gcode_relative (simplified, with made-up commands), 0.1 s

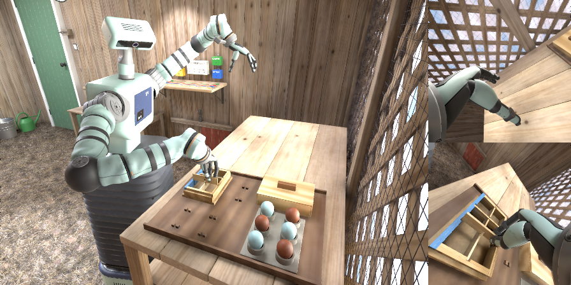R 455 -250 70, 7 -2 -100, 41 91 1, 0, tips 14 31 104, 19 41 105, 4 44 105. L 544 110 387, 0 0 -100, -100 0 0, 81, tips 13 10 103, 18 -89 104, 3 -90 105. Base. Camera 580 -972 550, -14 90 -42, 99 14 -2

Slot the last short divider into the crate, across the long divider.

T1 G91 G1 X0.4 Y-0.2 Z-2.2 A0.4 B1.2 C0.1 S0.0
